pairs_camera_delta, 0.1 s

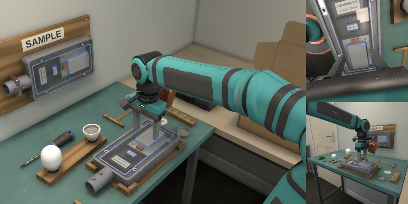R -22 90 1063, -5 83 55, -80 -36 48, 66. Camera 751, 5 -83 -55

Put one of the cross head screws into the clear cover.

position x=+33 y=-33 z=+15 rotation rx=+0.8 ry=-14.2 rz=-9.4
